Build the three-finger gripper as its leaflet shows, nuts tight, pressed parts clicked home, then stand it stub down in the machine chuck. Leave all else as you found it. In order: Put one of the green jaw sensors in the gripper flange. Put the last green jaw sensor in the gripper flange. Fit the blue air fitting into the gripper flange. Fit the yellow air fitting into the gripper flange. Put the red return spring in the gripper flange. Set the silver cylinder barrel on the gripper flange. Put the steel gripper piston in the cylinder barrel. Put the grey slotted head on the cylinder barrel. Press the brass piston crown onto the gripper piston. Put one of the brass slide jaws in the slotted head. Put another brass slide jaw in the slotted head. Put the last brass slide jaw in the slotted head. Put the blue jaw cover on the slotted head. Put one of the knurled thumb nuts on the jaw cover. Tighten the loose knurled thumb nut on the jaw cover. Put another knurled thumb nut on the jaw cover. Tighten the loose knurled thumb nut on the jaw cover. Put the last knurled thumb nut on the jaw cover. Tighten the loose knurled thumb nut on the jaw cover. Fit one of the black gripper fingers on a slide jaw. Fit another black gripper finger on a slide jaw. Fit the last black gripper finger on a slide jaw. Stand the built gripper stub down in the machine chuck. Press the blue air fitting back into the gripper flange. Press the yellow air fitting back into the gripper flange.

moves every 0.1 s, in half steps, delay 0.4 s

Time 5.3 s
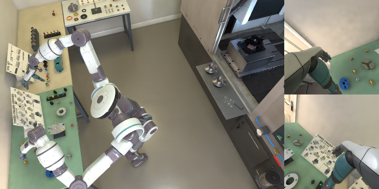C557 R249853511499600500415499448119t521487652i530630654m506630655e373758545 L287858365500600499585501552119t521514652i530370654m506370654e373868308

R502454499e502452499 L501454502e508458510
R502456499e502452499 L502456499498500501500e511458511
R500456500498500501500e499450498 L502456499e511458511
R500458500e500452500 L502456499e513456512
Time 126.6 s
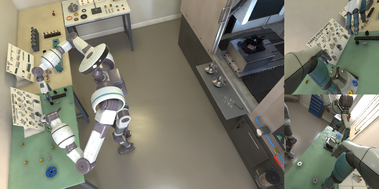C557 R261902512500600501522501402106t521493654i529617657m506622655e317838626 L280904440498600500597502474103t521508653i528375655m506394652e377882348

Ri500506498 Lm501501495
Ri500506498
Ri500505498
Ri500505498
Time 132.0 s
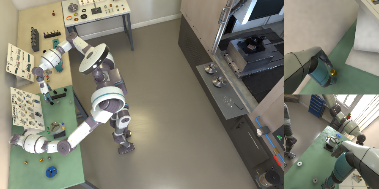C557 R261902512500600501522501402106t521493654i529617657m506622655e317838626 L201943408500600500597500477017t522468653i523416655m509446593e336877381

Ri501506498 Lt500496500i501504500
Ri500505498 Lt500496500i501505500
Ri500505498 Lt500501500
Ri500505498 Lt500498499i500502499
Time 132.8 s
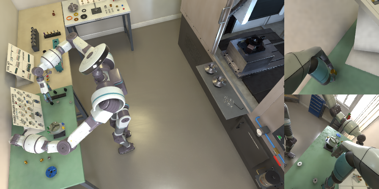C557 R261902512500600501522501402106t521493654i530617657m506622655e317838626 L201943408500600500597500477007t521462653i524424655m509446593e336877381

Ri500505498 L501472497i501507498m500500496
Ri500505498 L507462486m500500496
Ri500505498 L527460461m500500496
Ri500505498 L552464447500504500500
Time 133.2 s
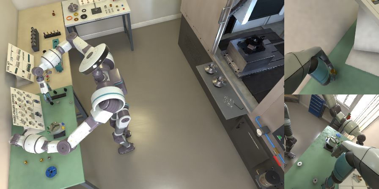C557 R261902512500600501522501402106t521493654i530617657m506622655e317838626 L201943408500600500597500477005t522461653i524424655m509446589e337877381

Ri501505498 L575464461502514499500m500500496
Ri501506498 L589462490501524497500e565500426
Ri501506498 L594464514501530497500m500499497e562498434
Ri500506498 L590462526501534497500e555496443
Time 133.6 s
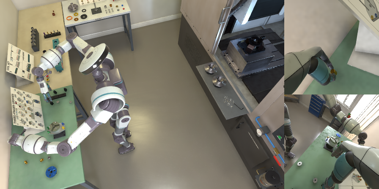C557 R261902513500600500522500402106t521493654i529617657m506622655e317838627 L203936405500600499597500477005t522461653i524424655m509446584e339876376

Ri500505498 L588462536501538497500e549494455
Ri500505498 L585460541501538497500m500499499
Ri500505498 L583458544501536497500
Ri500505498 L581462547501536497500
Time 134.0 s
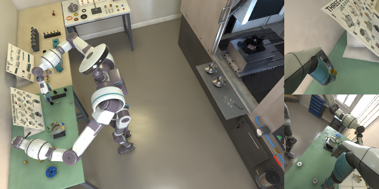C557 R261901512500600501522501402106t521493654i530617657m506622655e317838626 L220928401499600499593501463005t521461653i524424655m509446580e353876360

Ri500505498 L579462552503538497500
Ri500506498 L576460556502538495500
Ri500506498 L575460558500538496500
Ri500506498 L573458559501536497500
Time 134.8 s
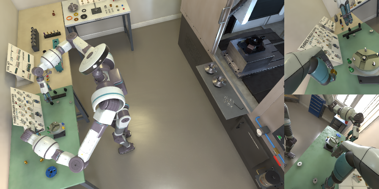C557 R261902512500600501522501402106t521493654i529617657m506622655e317838626 L254911420499600499562500421006t521461653i524424655m509444579e367873348

Ri500506498 L558510548503522497500
Ri500506498 L539534534
Ri500506498 L522542517
Ri500505498 L506528504
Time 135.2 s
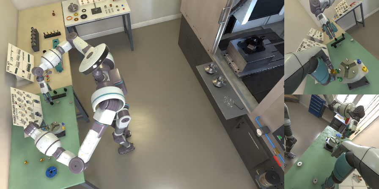C557 R261902512500600501522501402106t521493654i529617657m506622655e317838626 L270903432499600499539499408006t521461653i524424655m509444579e368871346

Ri500505498 L500516500
Ri500505498
Ri500505498
Ri501505498
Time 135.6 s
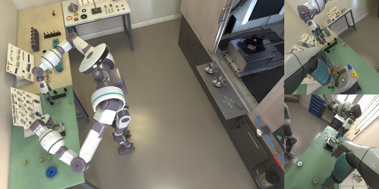C557 R261902512500600501522501402106t521493654i529617657m506622655e317838626 L279908440500600500530500405006t521461653i524424655m509444579e370874346

Ri501506498 L500498500498500501500
Ri501506498 L502500499498500505500
Ri500506498 L503500501497500510500
Ri500505498 L505500502498500512500
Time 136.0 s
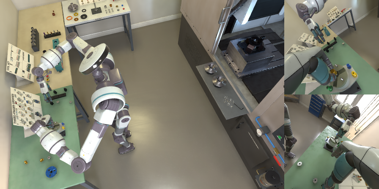C557 R261902512500600501522501402106t521493654i529617657m506622655e317838626 L279910440500600500530500405006t521461653i524424655m509444579e370875346

Ri500505498 L503500503497500510500
Ri500505498 L503504501498500505500
Ri500505498 L500506500
Ri500506498 L500508500t502493498
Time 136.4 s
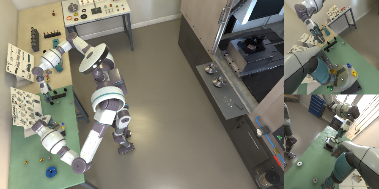C557 R261902512500600501522501402106t521493654i530617657m506622655e317838626 L279910440496600499530500405006t521461653i524424655m509444579e372875346

Ri500506498 L500508500
Ri500506498 L500510500
Ri500505498 L500510500
Ri500505498 L500512500
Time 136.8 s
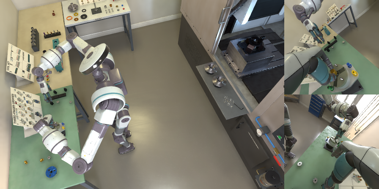C557 R261902512500600501522501402106t521493654i530617657m506622655e317838626 L279911440492600497530500405006t521461653i524424655m509444579e373876345

Ri500505498 L500510500
Ri501505498 L500508500
Ri501505498 L500506500
Ri500506498 L500506500
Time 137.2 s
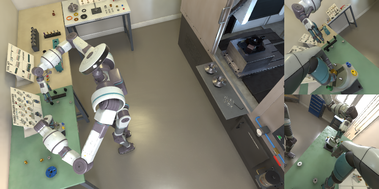C557 R261902512500600501522501402106t521493654i529617657m506622655e317838626 L280913440492600498530500405006t522461653i524424655m509444579e373876346

Ri500506498 L500506500
Ri500506498
Ri500505498 L500504500
Ri500505498
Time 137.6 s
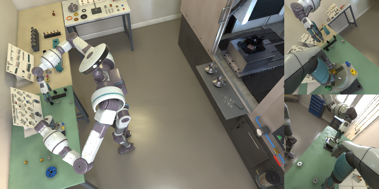C557 R261902512500600501522501402106t521493654i530617657m506622655e317838626 L280915440492600498530500405006t522461653i524424655m509444579e374877346

Ri500505498
Ri500505498
Ri501506498 L500500500
Ri501506498
Ri501506498
Ri500505498
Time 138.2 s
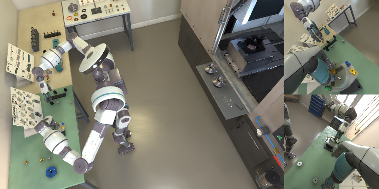C557 R261902512500600501522501402106t521493654i529617657m506622655e317838626 L280915440492600498530500405006t522461653i524425654m509444579e374877346

Ri500505498
Ri500505498 Lt500496499i500504499
Ri500505498 Lt500499500i500501500
Ri500505498 Lt500501500i500499500
Ri500505498
Ri500506498 Lt500501500i500499500
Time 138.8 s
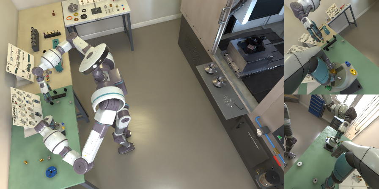C557 R261902512500600501522501402106t521493654i530617657m506622655e317838626 L280915440492600498530500405006t522461653i524425654m509444579e374877346

Ri500506498 Lt500501500i500499500
Ri500506498 Lt501504500i500496500
Ri500505498 Li500496500
Ri500505498 Lt500502500i499496500
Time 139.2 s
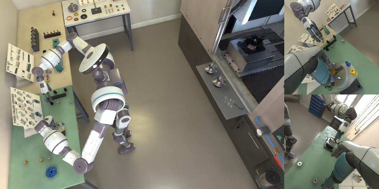C557 R261902512500600501522501402106t521493654i529616657m506622655e317838626 L280915440492600498530500405009t522463653i524423655m509444579e374877346

Ri501505498
Ri501506498 L500498500t500499500
Ri500506498 L500490500i500501500
Ri500506498 L500480500i501500500m500501503
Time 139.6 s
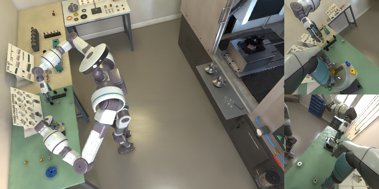C557 R261902512500600501522501402106t521493654i529617657m506622655e317838626 L280915440492600498530500405014t523466653i524420655m509444579e374877346

Ri500505498 L499474498t499501500i500499500m500501508
Ri500505498 L500478500m500502509
Ri500505498 Lm500501509
Ri500505498 Lm500500503
Ri500505498 Lm500500503
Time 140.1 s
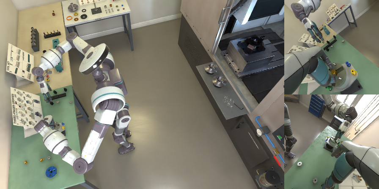C557 R261902512500600501522501402106t521493654i529617657m506622655e317838626 L280913440492600498530500405013t522465653i523419655m509445579e374877346

Ri501506498 Lm500499503
Ri501506498 Lt500498500i500502500
Ri501506498 Lt500496500i500504500
Ri500505498
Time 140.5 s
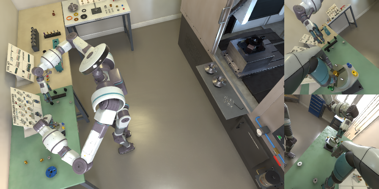C557 R261902512500600501522501402106t521493654i529617657m506622655e317838626 L280910440492600498530500405014t522466653i523417655m509446590e373876345

Ri500505498 Lt499497500i500504500
Ri500505498 Lt499497500i500504500
Ri500505498 Lt500497500i501504500
Ri500505498 Lt500497500i500504500
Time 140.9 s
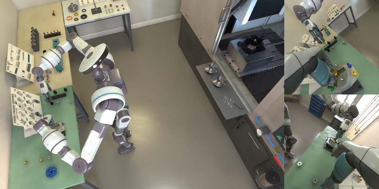C557 R261902512500600501522501402106t521493654i530617657m506622655e317838626 L280910440492600498530500405012t522465653i523419655m509446592e373876345

Ri500506498 Lt500497500i500504500
Ri500506498 Lt500497500i500504500
Ri500506498 Lt500497500i501505500
Ri500505498 Lt500497500i501505500
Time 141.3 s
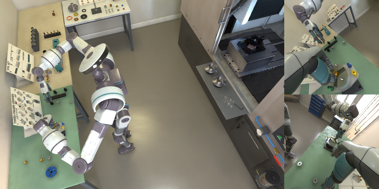C557 R261902512500600501522501402106t521493654i530617657m506622655e317838626 L280910440492600498530500405006t521461653i524424655m509445593e373876345

Ri500505498 Lt500497500i501505500
Ri500505498 Lt500496500i500505500
Ri501505498
Ri501506498 Lt500496500
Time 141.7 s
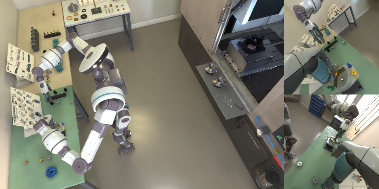C557 R261902512500600501522501402106t521493654i529617657m506622655e317838626 L280910440492600498530500405000t521457653i524429655m509445593e373876345

Ri501506498 L501500497t500496500
Ri500506498 Lt500496500
Ri500505498 L502500499t500499499i501503499
Ri500505498 Lt500495498i501507498m500500498
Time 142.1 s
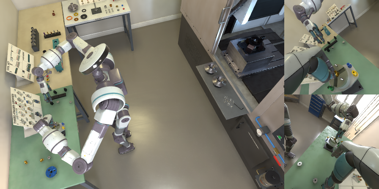C557 R261902512500600501522501402106t521493654i529617657m506622655e317838626 L280910440492600498530500405000t522453653i525434655m509445593e373876345

Ri500505498 Lt501492497i502510497m500501496
Ri500505498
Ri500505498 L500502500m500500496
Ri500506498 L500504500500502500500m500500496
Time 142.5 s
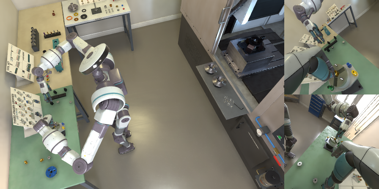C557 R261902512500600501522501402106t521493654i530617657m506622655e317838626 L280910440492600498530500405000t522451653i525434655m509445593e373876345

Ri500506498 L500506500m500500496
Ri500506498 L498506501i501507498m500500496
Ri500505498 L498506501m500500496
Ri500505498 L500506500t500493498i500506498m500500496
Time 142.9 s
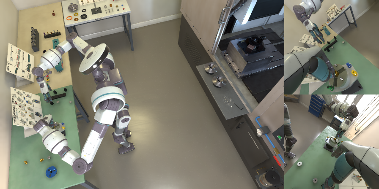C557 R261902512500600501522501402106t521493654i530617657m506622655e317838626 L280910440492600498530500405000t522452653i526437655m509446589e373876345

Ri501505498 L500506500t500494499i500504499m500499498
Ri501505498 L500506500t501491498i501508497m500499500
Ri500506498 L500508500t501493498i501507498
Ri500506498 L500510500m500500502
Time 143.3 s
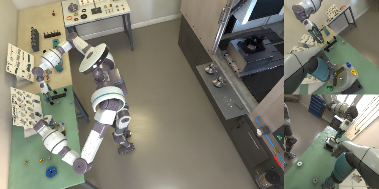C557 R261902512500600501522501402106t521493654i529617657m506622655e317838626 L280912440492600498529500404000t522452653i526437655m509446583e373876346

Ri500506498 L500500500
Ri500505498
Ri500505498 Lt501493498i501505498
Ri500505498 Lt501492498i501507498m500500499
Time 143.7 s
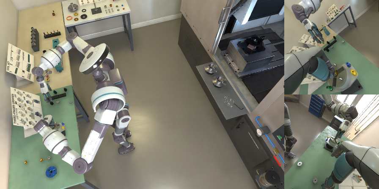C557 R261901512500600501522501402106t521493654i530617657m506622655e317838626 L280912440492600498529500404000t521451653i525436655m509445582e374876346

Ri500505498 Lt501491498m500500498
Ri501505498 Li501508497m500499497
Ri501506498 Lt501491497m500499497
Ri501506498
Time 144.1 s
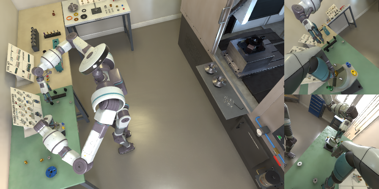C557 R261902512500600501522501402106t521493654i529617657m506622655e317838626 L280912440492600498529500404000t521451653i525436655m509445583e373876346

Ri500506498 L499496498
Ri500505498 L500478494
Ri500505498 L494466479500498500500
Ri500505498 L487482445501494497500m500500499
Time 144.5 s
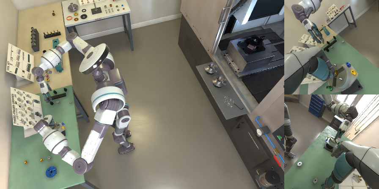C557 R261902512500600501522501402106t521493654i530617657m506622655e317838626 L280912440492600498529500404000t521450653i525435655m509444580e373876346

Ri500505498 L479510416500492496500
Ri500505498 L476530402502490495500
Ri500506498 L474536403502490495500
Ri500506498 L476542404502490495500
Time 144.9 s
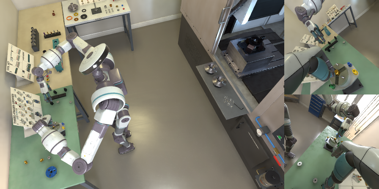C557 R261901512500600501522501402106t521493654i530617657m506622655e317838626 L279908438492600498530500404000t521450653i525435655m509444579e373875344

Ri500506498 L476544408502490495500
Ri500505498 L478554414500490496500
Ri500505498 L481564426500492496500
Ri501505498 L485568448
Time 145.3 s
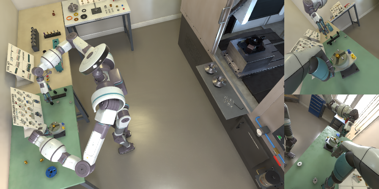C557 R261902512500600501522501402106t521493654i529617657m506622655e317838626 L274914417496600499537500407000t521450653i525435655m509444578e379873340

Ri501505498 L491564471
Ri500506498 L498550490
Ri500506498 L501534497e503504503
Ri500506498 L500514500
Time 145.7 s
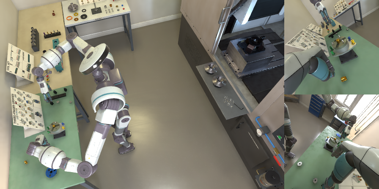C557 R261902512500600501522501402106t521493654i529617657m506622655e317838626 L270925400500600501542501409000t521450653i525435655m509444578e383874339

Ri500505498
Ri500505498
Ri500505498
Ri500505498 L500500500t501493498i501508498m500500501
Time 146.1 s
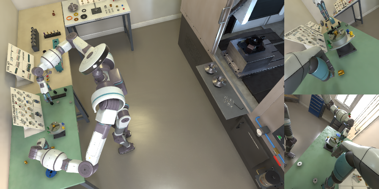C557 R261901512500600501522501402106t521493654i529617657m506622655e317838626 L269935397500600500542500409000t521450653i525435655m509444578e384877341

Ri501505498 L503504503t501500499i500500499m500501504
Ri501506498 L509508505500498500500t500511500i498488500m500502509
Ri501506498 L514512507t500517501i498483501m500500508
Ri500506498 L516514509500498500500t500515501i498484500m500500508
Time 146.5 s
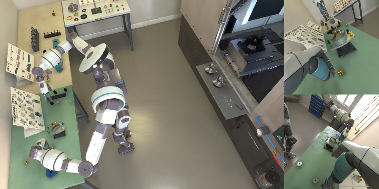C557 R261902512500600501522501402106t521493654i529617657m506622655e317838626 L269935397500600500542500409000t521450653i525435655m509444578e384876341

Ri500505498 L517518510500498500500m499500507
Ri500505498 L514520507m500501504
Ri500505498 L508520503m500500502
Ri500505498 L505518502m500500501
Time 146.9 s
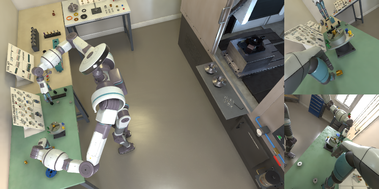C557 R261902512500600501522501402106t521493654i530617657m506622655e317838626 L271937398500600500543500410008t521462653i523422656m509445587e385877341

Ri500506498 L503516501
Ri500506498 L500512500
Ri500506498 L500506500
Ri500505498
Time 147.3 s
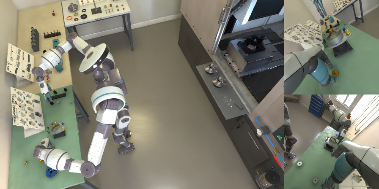C557 R261902512500600501522501402106t521493654i530617657m506622655e317838626 L274941400500600500544500410015t521467653i523417655m509446592e388878341

Ri500505498
Ri500505498
Ri501505498 Lt500496500i500502500
Ri501505498 Lt500494500i500505500
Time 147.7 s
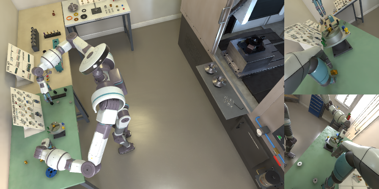C557 R261902512500600501522501402106t521493654i529617657m506622655e317838626 L274943400500600500544500410015t521467654i523417655m509446593e388879341

Ri500506498 Lt500494500
Ri500506498 Lt500495500i501505500
Ri500506498 Lt500495500i501505500
Ri500505498 Lt500495500i501505500
Ri500505498 Lt500495500i500505500
Ri500505498 Lt500495500i500505500
